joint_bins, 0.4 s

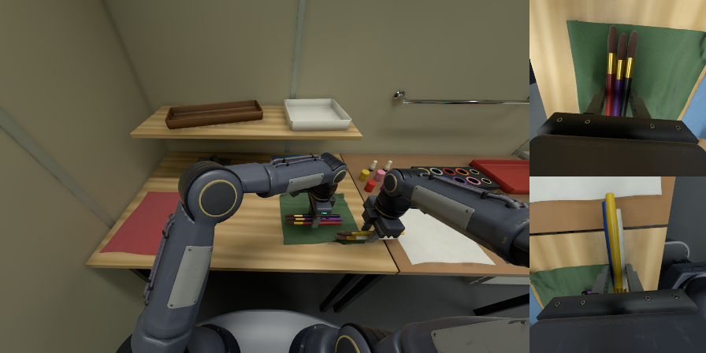R joints 6 0 -5 113 -22 65 -92, 346 -328 42, 0 0 -100, -100 0 0, 28. L joints -42 55 13 67 -24 77 -29, 415 -170 28, 0 1 -100, 100 0 0, 43. Torso joints 309. Base. Head 0 42. Camera 56 -2 549, 74 0 -67, 0 -100 0

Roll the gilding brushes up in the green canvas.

128 128 128 128 128 128 128 62 122 139 128 113 128 133 130 93 128 128 128 128 128 128
